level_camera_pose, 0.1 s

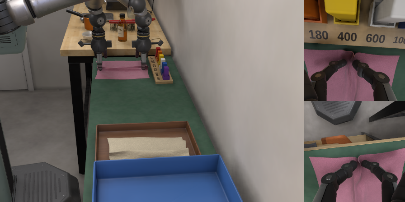R -227 645 1473, 0 100 1, -9 -1 100, 8, tips 0 -3 145, 23 103 129, 0 23 147, -23 103 129. L -22 646 1496, 2 100 1, 11 1 -99, 11, tips 0 5 145, 23 -103 129, 0 -24 147, -23 -103 129. Base. Camera 664, 2 49 87, 100 -3 0
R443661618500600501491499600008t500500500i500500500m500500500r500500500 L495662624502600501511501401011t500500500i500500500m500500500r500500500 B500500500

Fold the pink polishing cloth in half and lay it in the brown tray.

R443662618500600501491499600000t500501500m500494500 L495663624501600501511501401000t500497499i500501501m500506499
